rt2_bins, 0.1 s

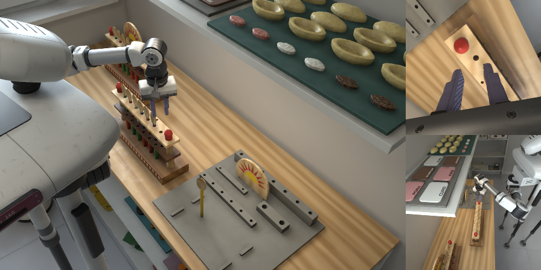R 565 52 291, 0 0 -100, -82 57 0, 29. Base. Camera -81 -675 1101, 55 47 -69, 65 -76 0

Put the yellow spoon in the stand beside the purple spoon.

0 124 114 126 128 128 95 187 128 128 128
